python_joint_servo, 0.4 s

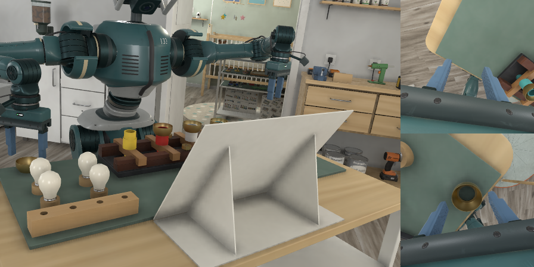R joints 116 101 -118 126 -96 91 -110, 296 -424 58, 0 0 -100, -70 -71 0, 73. L joints 119 81 -101 114 -78 104 -127, 362 387 190, 0 0 -100, 34 -94 1, 56. Torso joints 315. Base. Camera 1290 -630 444, -76 58 -30, 58 81 10
right.servo_j([2.029, 1.761, -2.064, 2.195, -1.668, 1.584, -1.912])
right.gripper.move(0.073)
left.servo_j([2.081, 1.418, -1.763, 1.990, -1.369, 1.817, -2.208])
left.gripper.move(0.056)
torso.move(0.315)
base.move(0.000, 0.000, 0.000)

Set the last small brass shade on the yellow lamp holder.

right.servo_j([1.978, 1.751, -2.109, 2.187, -1.713, 1.499, -1.906])
